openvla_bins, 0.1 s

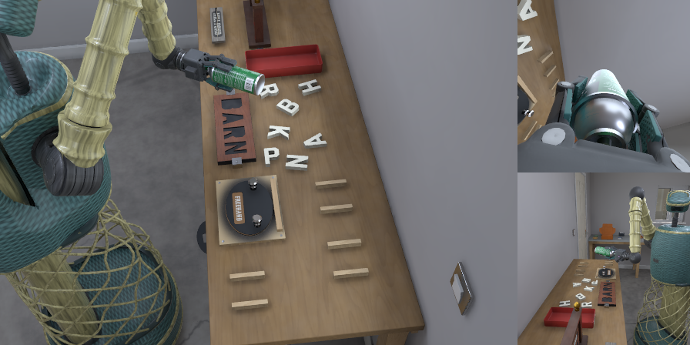R -89 -295 1752, 89 33 -31, -3 -64 -77, 64. Camera 1470, -4 -64 -77

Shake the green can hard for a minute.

127 127 129 128 128 128 124
